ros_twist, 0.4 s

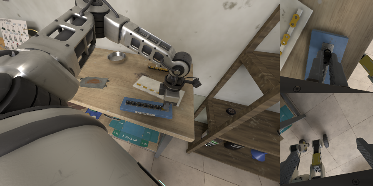R 373 -279 235, 0 0 -100, 0 -100 0, 110. L 383 120 56, 0 0 -100, -90 -45 0, 13. Base. Head 39 48. Camera 102 49 427, 53 42 -74, 62 -78 0

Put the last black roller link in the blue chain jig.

right_twist: {linear: {x: 0.000, y: 0.000, z: 0.000}, angular: {x: 0.00, y: 0.00, z: 0.00}}
right_gripper: {position: 0.110}
left_twist: {linear: {x: 0.001, y: 0.000, z: -0.009}, angular: {x: 0.00, y: 0.00, z: 0.00}}
left_gripper: {position: 0.000}
cmd_vel: {linear: {x: 0.000, y: 0.000}, angular: {z: 0.000}}
head: {pan: 0.00, tilt: 0.00}
